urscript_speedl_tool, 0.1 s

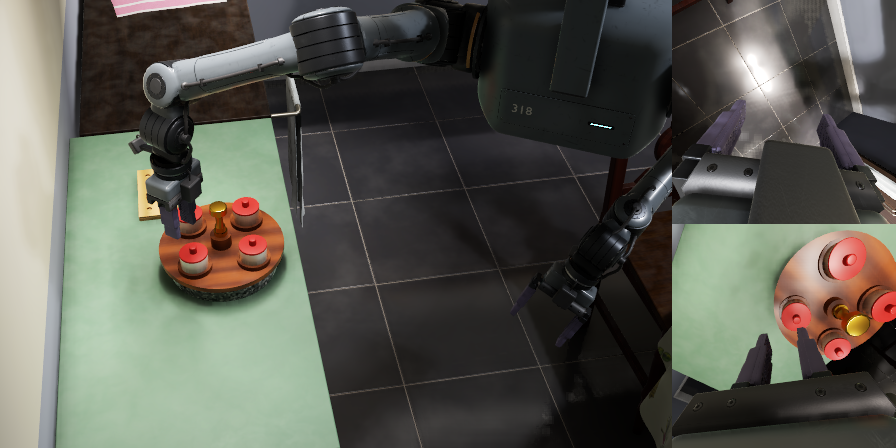R -274 1153 1254, 0 100 0, 50 0 86, 34. L 396 1404 1242, -45 89 -12, -81 -35 46, 94. Base. Camera 2193, 0 68 74, 100 0 0

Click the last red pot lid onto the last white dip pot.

speedl(in_tool([0.006, -0.058, -0.072, 0.00, 0.00, 0.00]), a=5) # right
rq_move(163) # right
speedl(in_tool([0.000, 0.000, 0.000, 0.00, 0.00, 0.00]), a=5) # left
rq_move(0) # left
set_base([0.000, 0.000, 0.00])
